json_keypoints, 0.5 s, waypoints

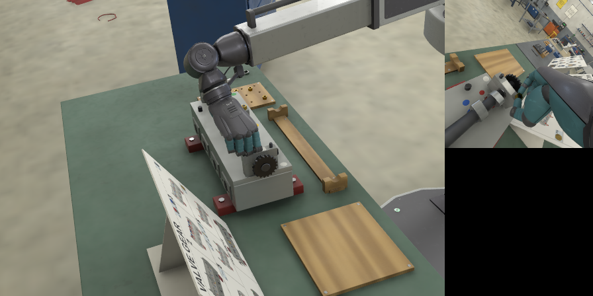R 769 186 145, 0 0 -100, -30 95 0, 0, tips 17 35 105, 19 60 105, 6 36 86, -9 31 78, -18 32 70. Base. Camera 1052 1185 850, -19 -81 -55, -95 30 -12
{"arm": {"points": [769.4, 186.7, 265.1, 772.3, 176.6, 145.1, 766.3, 195.7, 145.1], "thumb": [17.1, 34.8, 104.6], "index": [18.9, 59.7, 104.6], "middle": [6.4, 35.9, 86.1], "ring": [-9.0, 31.1, 78.2], "little": [-17.9, 32.2, 69.6]}, "base": [0.0, 0.0, 0.000]}

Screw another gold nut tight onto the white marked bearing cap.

{"arm": {"points": [768.5, 184.4, 265.2, 761.6, 175.7, 145.3, 774.3, 191.5, 145.1], "thumb": [18.0, 40.0, 100.6], "index": [19.9, 52.6, 100.8], "middle": [6.4, 33.1, 80.0], "ring": [-8.5, 29.7, 72.4], "little": [-15.5, 31.1, 63.8]}, "base": [0.1, 0.0, 0.000]}
